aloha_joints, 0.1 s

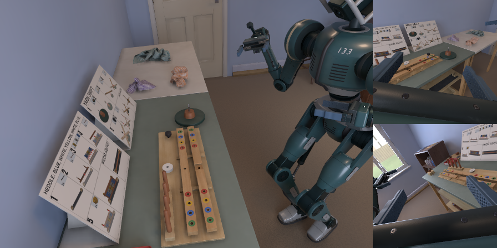R joints -9 21 69 144 -63 88 -10, 270 -299 324, 71 70 -7, 67 -70 -26, 110. L joints -6 29 36 142 -76 71 -43, 337 207 309, 54 -84 -7, -82 -51 -25, 110. Torso joints 380. Base. Camera 971 735 786, -26 -78 -57, -92 37 -8
[-0.111, 0.503, 0.625, 2.485, -1.321, 1.246, -0.752, 1.00, -0.164, 0.361, 1.211, 2.510, -1.102, 1.540, -0.173, 1.00, 0.380, 0.000, 0.000, 0.000]

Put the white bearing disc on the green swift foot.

[-0.110, 0.503, 0.623, 2.484, -1.322, 1.246, -0.753, 1.00, -0.164, 0.362, 1.208, 2.509, -1.104, 1.540, -0.173, 1.00, 0.380, 0.028, 0.029, -0.034]
